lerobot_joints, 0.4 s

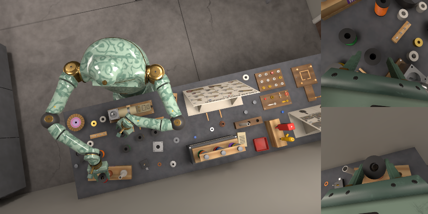R joints 117 19 -111 80 76 -55 -98, 723 -62 185, 75 17 -63, 22 -98 0, 57. L joints 102 31 -100 128 79 -75 -99, 441 14 79, 36 -38 -85, -71 -70 1, 74. Torso joints 259. Base. Camera 420 274 1405, -12 0 -99, -3 100 1
{"right_j1.pos": 117.0, "right_j2.pos": 18.8, "right_j3.pos": -111.3, "right_j4.pos": 79.5, "right_j5.pos": 75.7, "right_j6.pos": -54.5, "right_j7.pos": -98.3, "right_grip.pos": 51, "left_j1.pos": 102.1, "left_j2.pos": 31.4, "left_j3.pos": -99.5, "left_j4.pos": 128.1, "left_j5.pos": 79.1, "left_j6.pos": -75.2, "left_j7.pos": -99.2, "left_grip.pos": 67, "t1.pos": 258.5, "forward.pos": 0.0, "left.pos": 0.0, "turn_left.pos": 0.0}

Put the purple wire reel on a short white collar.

{"right_j1.pos": 116.3, "right_j2.pos": 14.7, "right_j3.pos": -109.4, "right_j4.pos": 69.1, "right_j5.pos": 93.7, "right_j6.pos": -59.5, "right_j7.pos": -112.4, "right_grip.pos": 42, "left_j1.pos": 102.1, "left_j2.pos": 31.4, "left_j3.pos": -99.5, "left_j4.pos": 128.1, "left_j5.pos": 79.1, "left_j6.pos": -75.1, "left_j7.pos": -99.3, "left_grip.pos": 67, "t1.pos": 258.6, "forward.pos": 0.0, "left.pos": -0.1, "turn_left.pos": 0.0}
